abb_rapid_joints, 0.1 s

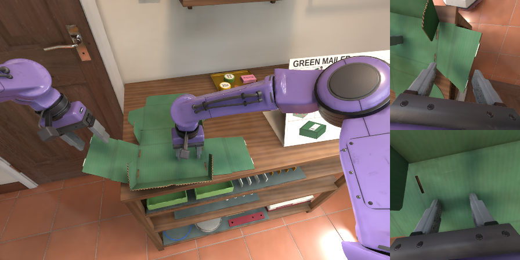R joints 117 12 51 91 -40 -71 81, 500 -37 15, 1 0 -100, 0 100 0, 55. L joints 153 27 13 101 0 -66 28, 502 238 133, 0 -26 -97, 0 97 -26, 70. Torso joints 644. Base. Head -7 48. Camera 123 -10 559, 67 -9 -74, -13 -99 0
T_ROB_R: MoveAbsJ [117.3,12.0,50.5,90.8,-40.3,-70.5,80.7], vmax, fine, tool0;
T_ROB_R: g_MoveTo 55.5;
T_ROB_L: MoveAbsJ [153.0,27.0,12.6,101.1,0.3,-66.0,27.6], vmax, fine, tool0;
T_ROB_L: g_MoveTo 70.0;
Set_torso [644.1];
Set_base [0.0,0.0,0.0];
Set_head [-7.5,48.0];

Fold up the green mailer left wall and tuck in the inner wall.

T_ROB_R: MoveAbsJ [115.7,11.5,49.9,90.2,-41.3,-69.3,80.4], vmax, fine, tool0;
T_ROB_R: g_MoveTo 55.7;
T_ROB_L: MoveAbsJ [143.5,19.9,16.7,88.6,3.0,-69.3,29.6], vmax, fine, tool0;
T_ROB_L: g_MoveTo 30.0;
Set_torso [643.1];
